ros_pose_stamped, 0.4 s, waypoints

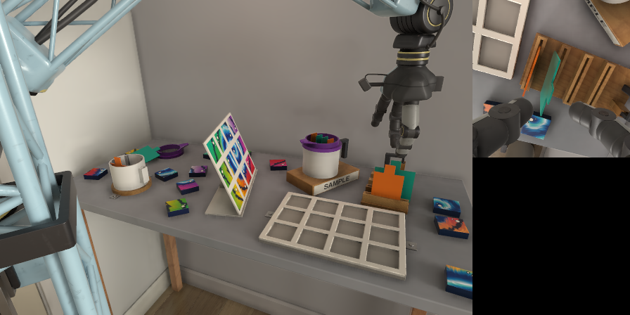R -12 -834 156, 0 0 -100, 78 -62 0, 36, tips 0 -31 176, 30 125 157, 0 29 178, -30 122 159. Base. Camera -460 -209 420, 84 -38 -39, -43 -90 -5
pose: {position: {x: -0.0116, y: -0.8336, z: 0.1557}, orientation: {x: -0.900, y: -0.436, z: 0.002, w: 0.001}}
gripper: {position: 0.0360}
thumb: {thumb_x: 0.0000, thumb_y: -0.0308, thumb_z: 0.1760}
index: {index_x: 0.0303, index_y: 0.1247, index_z: 0.1568}
middle: {middle_x: 0.0000, middle_y: 0.0285, middle_z: 0.1783}
ring: {ring_x: -0.0303, ring_y: 0.1223, ring_z: 0.1592}
base: {forward: 0.0000, left: 0.0000, turn_left: 0.000}

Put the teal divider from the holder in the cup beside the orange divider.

pose: {position: {x: -0.0120, y: -0.8343, z: 0.1554}, orientation: {x: -0.994, y: -0.112, z: 0.002, w: 0.000}}
gripper: {position: 0.0369}
thumb: {thumb_x: 0.0000, thumb_y: -0.0315, thumb_z: 0.1762}
middle: {middle_x: 0.0000, middle_y: 0.0286, middle_z: 0.1782}
ring: {ring_x: -0.0303, ring_y: 0.1253, ring_z: 0.1563}
base: {forward: 0.0000, left: 0.0000, turn_left: 0.001}
